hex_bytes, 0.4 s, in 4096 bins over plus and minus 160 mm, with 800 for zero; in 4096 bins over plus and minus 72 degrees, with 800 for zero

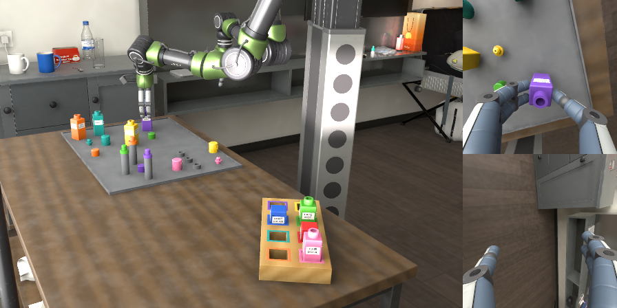R -66 454 2177, -33 77 54, -40 -63 66, 126, tips 0 -75 146, 12 74 147, -12 74 147. L -286 503 1692, 0 100 -3, -7 3 100, 31, tips 0 26 146, 12 -23 147, -12 -22 147. Base. Camera 574, 1 36 93, 100 -2 0

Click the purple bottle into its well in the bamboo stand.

8008008008008008000008008008008008008008008008007C977F7327F37FC7E4E388007AF7DD8008527EB8008447ED800800800
